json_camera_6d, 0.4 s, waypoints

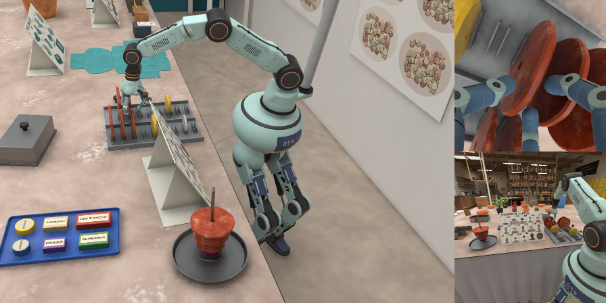R -406 -172 1858, -16 83 54, -95 2 -31, 33, tips 0 -25 147, 21 12 147, -21 12 146. Base. Camera 1060, 6 -82 -56
{"arm": {"position": [-0.406, -0.172, 1.858], "rotation": [0.263, 0.564, -0.783, -0.952, 0.020, -0.305], "gripper": 0.033, "thumb": [0.000, -0.025, 0.147], "index": [0.021, 0.012, 0.147], "middle": [-0.021, 0.012, 0.146]}, "base": [0.000, 0.000, 0.000]}

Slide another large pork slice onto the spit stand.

{"arm": {"position": [-0.407, -0.158, 1.867], "rotation": [0.264, 0.564, -0.782, -0.951, 0.019, -0.308], "gripper": 0.033, "thumb": [0.000, -0.025, 0.146], "index": [0.021, 0.013, 0.147], "middle": [-0.021, 0.013, 0.147]}, "base": [0.000, 0.000, 0.000]}
